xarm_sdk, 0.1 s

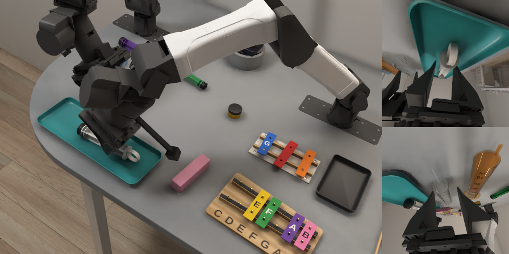R 356 -196 827, -2 53 -85, -100 0 2, 52. L 465 -71 822, 3 -56 -83, 100 4 1, 40. Camera 865 327 1486, -60 -33 -73, -55 84 7
right.set_servo_cartesian([356.1, -196.0, 826.6, 178.9, 32.1, -90.3])
right.set_gripper_position(588)
left.set_servo_cartesian([464.5, -71.4, 822.3, 179.1, 34.2, 92.0])
left.set_gripper_position(457)

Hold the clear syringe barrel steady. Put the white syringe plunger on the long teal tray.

right.set_servo_cartesian([356.0, -202.2, 852.7, 179.3, 32.3, -89.8])
left.set_servo_cartesian([464.0, -69.5, 846.1, 179.5, 34.1, 91.7])
